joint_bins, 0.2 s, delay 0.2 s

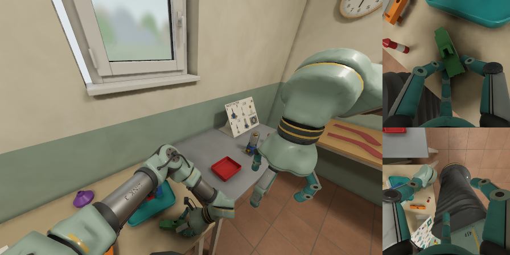R joints 115 35 -78 124 -102 123 33, 345 -128 409, 2 1 -100, -95 -31 -2, 104, tips 0 -60 147, 52 30 146, -52 30 147. L joints 82 -4 -131 88 -121 112 70, 364 115 24, -15 68 -72, 98 22 1, 23, tips 0 39 147, 9 -5 147, -7 -5 148. Torso joints 406. Base. Head 12 30. Camera 115 17 686, 85 17 -50, 20 -98 0

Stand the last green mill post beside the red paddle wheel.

128 128 128 128 128 128 128 186 128 128 128 128 128 128 128 128 128 137 131 131 137 133 131 124 9 128 120 127 123 131 124 134 132 124 128 128 128 128 128 128
